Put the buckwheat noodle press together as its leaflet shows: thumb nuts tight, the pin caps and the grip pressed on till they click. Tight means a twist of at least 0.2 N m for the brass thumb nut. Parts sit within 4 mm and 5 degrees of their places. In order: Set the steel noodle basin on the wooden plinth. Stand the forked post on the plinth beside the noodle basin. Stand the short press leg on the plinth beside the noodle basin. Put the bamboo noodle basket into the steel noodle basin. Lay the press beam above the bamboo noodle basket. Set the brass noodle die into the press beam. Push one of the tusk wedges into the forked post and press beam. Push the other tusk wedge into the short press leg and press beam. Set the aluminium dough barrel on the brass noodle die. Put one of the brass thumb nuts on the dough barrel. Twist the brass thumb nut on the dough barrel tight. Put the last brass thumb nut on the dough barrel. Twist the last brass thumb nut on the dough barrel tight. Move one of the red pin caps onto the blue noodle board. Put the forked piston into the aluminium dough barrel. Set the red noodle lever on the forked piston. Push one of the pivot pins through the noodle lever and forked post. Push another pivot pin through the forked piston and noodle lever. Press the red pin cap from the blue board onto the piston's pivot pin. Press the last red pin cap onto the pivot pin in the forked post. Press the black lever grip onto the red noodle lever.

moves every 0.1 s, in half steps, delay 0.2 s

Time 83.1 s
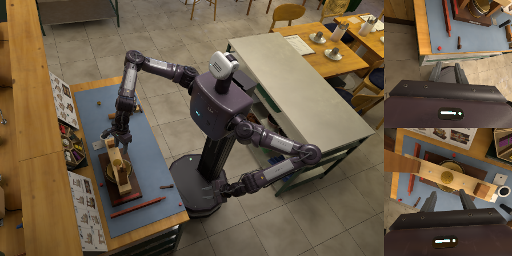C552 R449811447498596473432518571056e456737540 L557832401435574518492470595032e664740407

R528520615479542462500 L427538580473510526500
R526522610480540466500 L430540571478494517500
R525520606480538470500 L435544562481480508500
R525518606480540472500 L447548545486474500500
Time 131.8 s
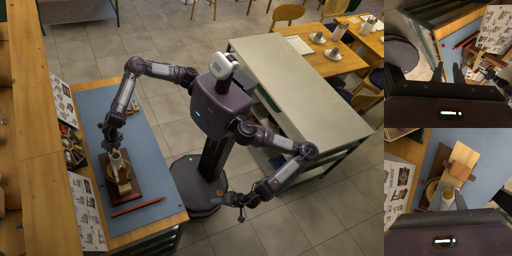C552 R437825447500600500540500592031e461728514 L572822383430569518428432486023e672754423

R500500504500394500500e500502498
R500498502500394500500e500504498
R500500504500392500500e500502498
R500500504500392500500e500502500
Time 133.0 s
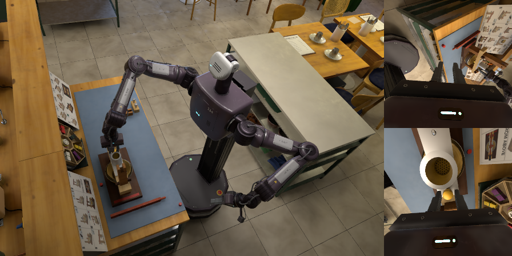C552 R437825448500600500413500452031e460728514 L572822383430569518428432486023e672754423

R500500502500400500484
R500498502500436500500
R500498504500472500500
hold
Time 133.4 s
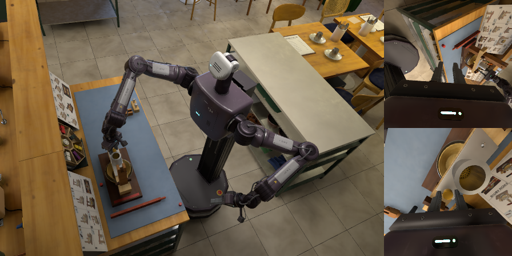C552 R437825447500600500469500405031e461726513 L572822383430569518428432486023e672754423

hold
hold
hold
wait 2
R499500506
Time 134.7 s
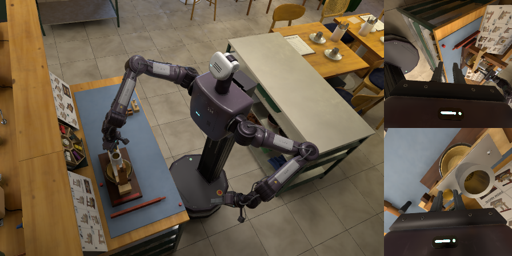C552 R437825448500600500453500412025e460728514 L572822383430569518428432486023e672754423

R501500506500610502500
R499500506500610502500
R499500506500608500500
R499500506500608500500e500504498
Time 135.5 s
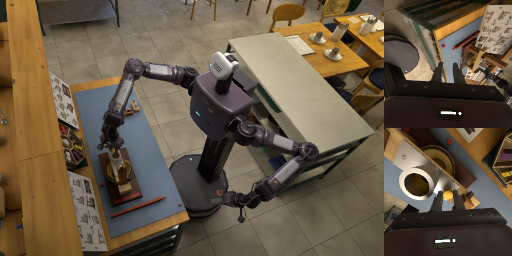C552 R437825448500600500415500553025e458735516 L572822383430569518428432486023e672754423

R499500504500608500500
R499500504500608500500e501500494
R499500506500610500500
R499500506500608500500e501500494
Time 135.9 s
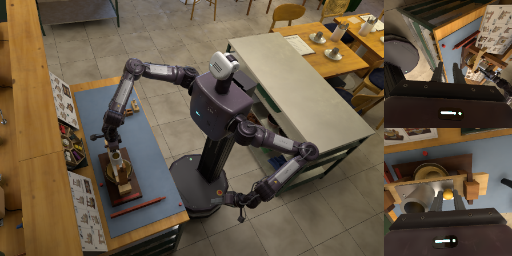C552 R437825448500600500482500598025e458735516 L572822383430569518428432486023e672754423

R499500506500608500500e503496490
R499500504500608500500e503496492
R499500506500608500500e501500492
R499500506502608500500e501502494
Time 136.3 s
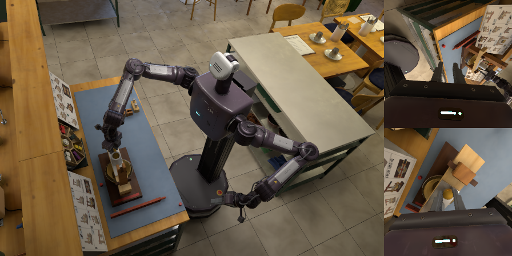C552 R437825447500600500560500580025e458735516 L572822383430569518428432486023e672754423

R499500506502608500500e501504492
R499500506500608500500e501500494
R499500506500608500500e501500494
R499500506500608500500e501500494
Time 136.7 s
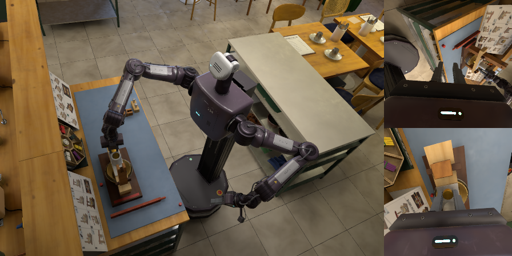C552 R437825447500600500600500509025e458735516 L572822383430569518428432486023e672754423

R499500506500608500500e501500494
R499500506500608500500e501500494
R499500506500608500500
R499500506500600500500
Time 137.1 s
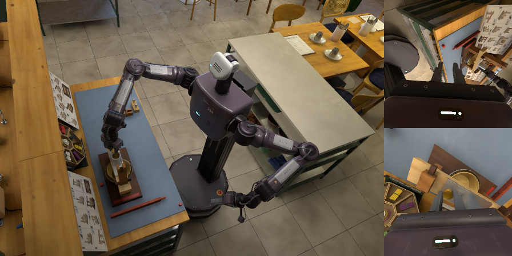C552 R437825448500600500574500433025e458735516 L572822383430569518428432486023e672754423

R499500506500562500500
hold
hold
R499500506500500500500
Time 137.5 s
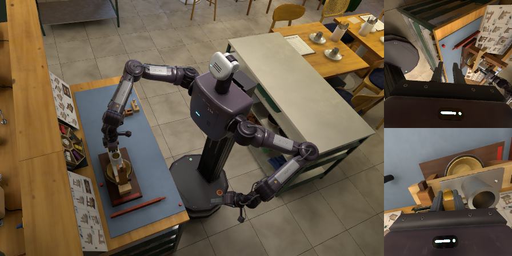C552 R437825448500600500525500403025e457738516 L572822383430569518428432486023e672754423

R499500506500500500510
R499500506500504500507
R499500506500498500500
R500500504500458500500e505486491
R500500504500414500500
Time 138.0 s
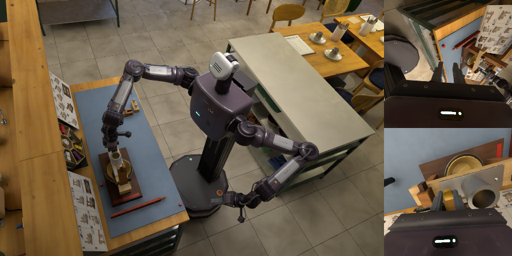C552 R437825448500600500523500403025e457738517 L572822383430569518428432486023e672754423

R502498502500394500500
R502500502500392500500e508478487
R500498502500392500500
R500498502500392500500
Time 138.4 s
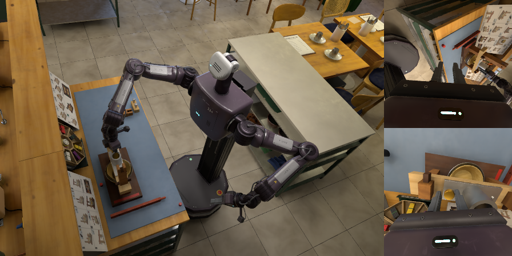C552 R436826448500600500577500436032e459733515 L572822383430569518428432486023e672754423

R502500502500392500500
R502498502500394500500
R500498504500394500500e501500496
R500498504500392500500
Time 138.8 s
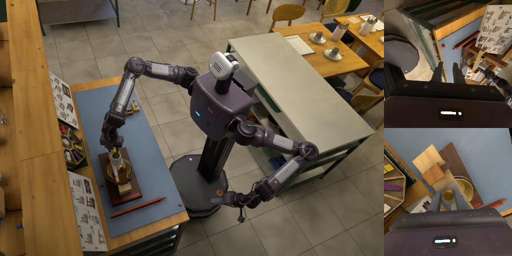C552 R437826448500600501599500513032e460729514 L572822383430569518428432486023e672754423

R500500504500392500500e500502498
R500498502500394500500e498506498
R500500504500394500500e498506498
R500498502500392500500e500502498
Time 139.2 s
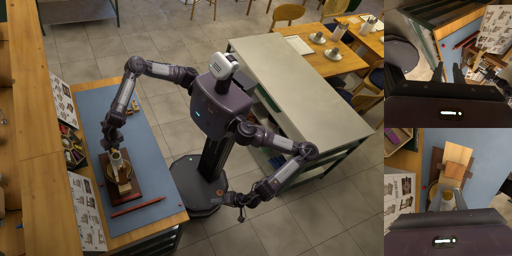C552 R437826448500600500557500582032e460729514 L572822383430569518428432486023e672754423

R500498502500392500500
R500500504500392500500e500504498
R500500504500392500500
R500500504500394500500e500502500
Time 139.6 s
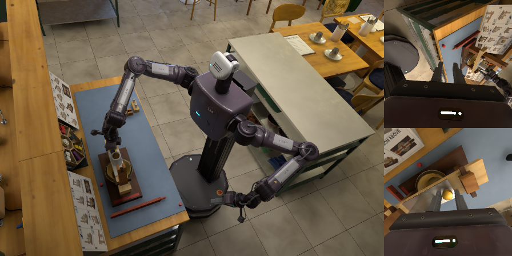C552 R437826448499600501478499598032e460729514 L572822383430569518428432486023e672754423

R500496502498394500500
R500500504500392500500e500502498
R500498504500392500500e498508496
R500500504500394500500
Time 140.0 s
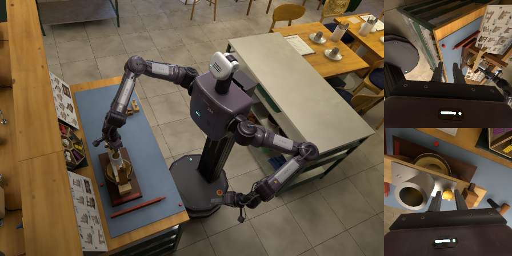C552 R437825448499600500414500551032e460729515 L572822383430569518428432486023e672754423

R499498504500392500500e500502496
R500498504500392500500
R500500504500392500500e499506494
R500498502500394500500
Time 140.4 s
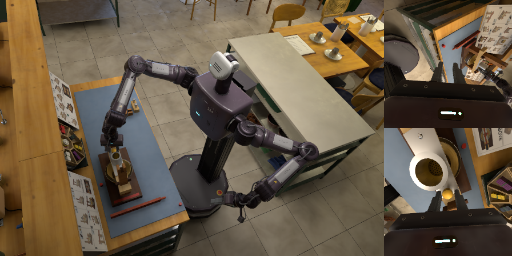C552 R437825448500600500404500470032e460728515 L572822383430569518428432486023e672754423

R500500502500394500500
R500498502500400500484
R500498504500434500500
R500498502500474500500
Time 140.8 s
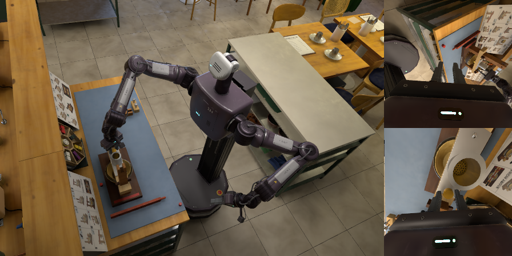C552 R436826448500600500456500410032e461726514 L572822383430569518428432486023e672754423

R500500502500494500500
hold
hold
R501500506500500500500
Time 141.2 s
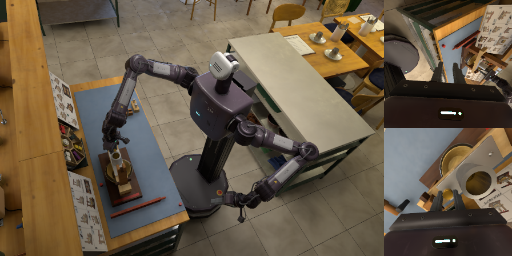C552 R436826448500600500476500403025e462725513 L572822383430569518428432486023e672754423

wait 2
R501500506500546500500
R501500506500592500500
R501500506500608500500
R500500504500608500500
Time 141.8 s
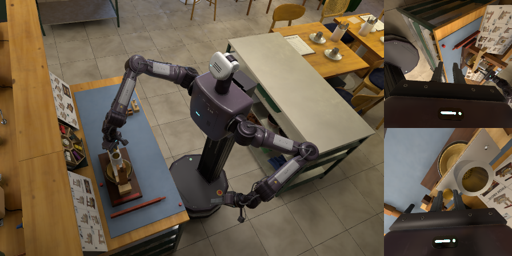C552 R437826448500600500445500417025e461728514 L572822383430569518428432486023e672754423

R500500504500608500500
R500500504500608500500
R500500504500606500500
R500500504500606500500e496516500
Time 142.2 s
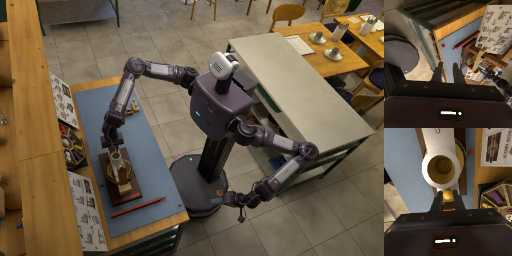C552 R437826448500600500401500485025e458733516 L572822383430569518428432486023e672754423

R499500504500608500500e500504498
R499500504500608500500e500504498
R498500502500608500500e501498496
R498500502500608500500
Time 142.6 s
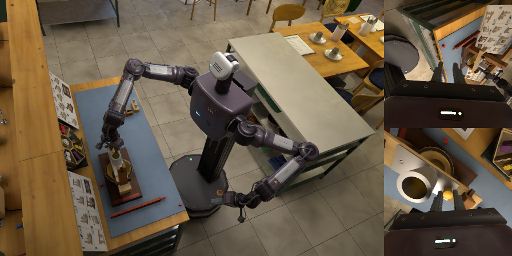C552 R437826448500600500421500562025e458735516 L572822383430569518428432486023e672754423

R499500504500608502500e501500496
R497500504500608502500
R497500504500608502500e501498496
R497500504500608500500
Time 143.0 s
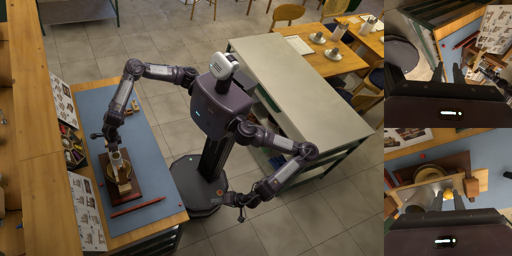C552 R437826448500600500493500600025e458736516 L572822383430569518428432486023e672754423

R497500504500606500500e501498496
R497500504500608502500e503494494
R499502504500608502500e503494494
R499502504500608500500
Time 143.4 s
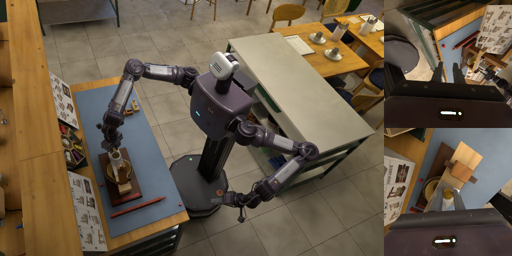C552 R437826448500600500569500573025e458735516 L572822383430569518428432486023e672754423

R497502506500608500500e501500494
R497500506500606500500
R499500506500606500500e501500494
R499502506500608500500e501498494
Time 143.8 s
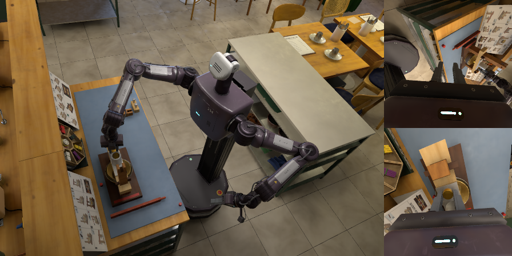C552 R437826448500600500600500499025e458736516 L572822383430569518428432486023e672754423

R499502506502608500500e501500494
R499502506502608500500
R501502506500608500500e496518500
R501500508500600500500
